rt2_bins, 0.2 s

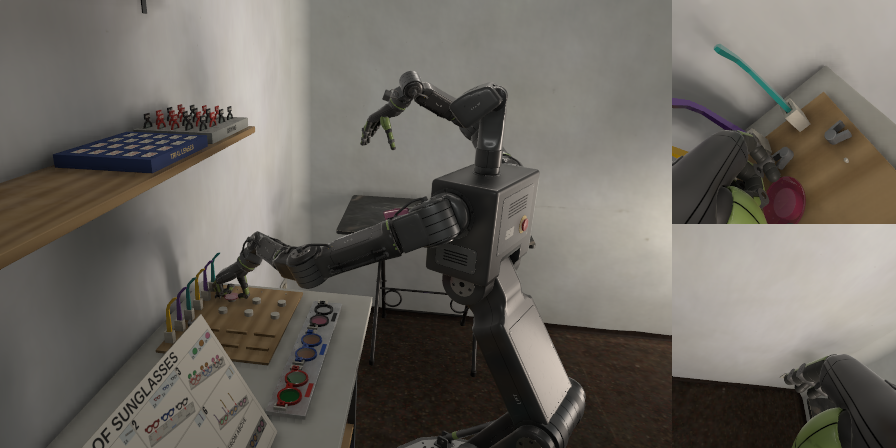R 481 -179 452, 0 0 -100, 100 0 0, 96, tips 15 -12 123, 21 106 124, 4 106 125, -13 107 122, -28 104 102. L 666 312 15, 0 1 -100, -87 -50 -1, 25, tips 16 -19 106, 16 -75 107, 7 -44 70, -9 -40 62, -21 -39 56. Base. Camera -480 1206 782, 60 -73 -34, -77 -64 1

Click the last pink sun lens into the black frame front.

0 128 128 128 128 128 128 0 128 128 128 128 128 128 128 128 128 128 128 128 128 128 128 128 127 129 128 128 128 229 128 128 128 128 128 128 128 128 127 128 128 127 128 128 127 128 128 128
